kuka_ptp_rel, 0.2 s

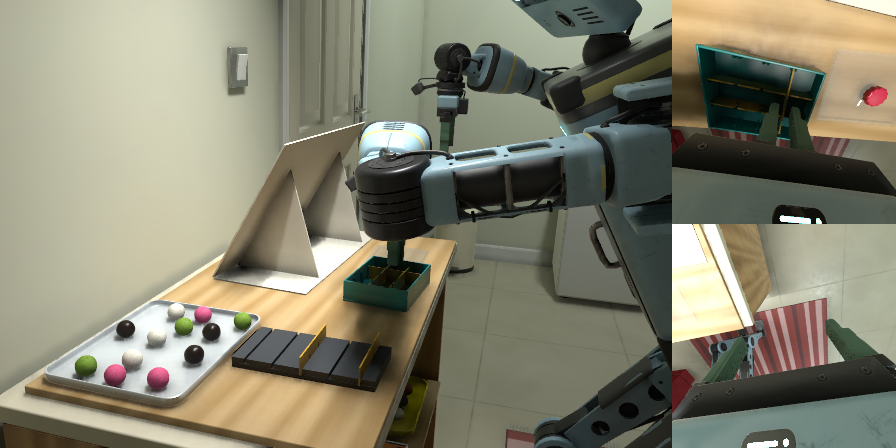R joints 148 83 -102 112 -81 104 -150, 402 -459 215, -1 -1 -100, 0 -100 1, 110. L joints 106 17 -84 105 80 -95 78, 436 16 69, 0 0 -100, -15 -99 0, 16. Torso joints 386. Base. Camera 261 1066 423, 26 -93 -27, -96 -27 2

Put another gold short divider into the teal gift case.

R: PTP_REL {A1 0.01, A2 -0.08, A3 0.01, A4 0.03, A5 0.03, A6 0.01, A7 0.11}
L: PTP_REL {A1 1.66, A2 3.89, A3 1.88, A4 3.59, A5 2.65, A6 -1.66, A7 -7.94}
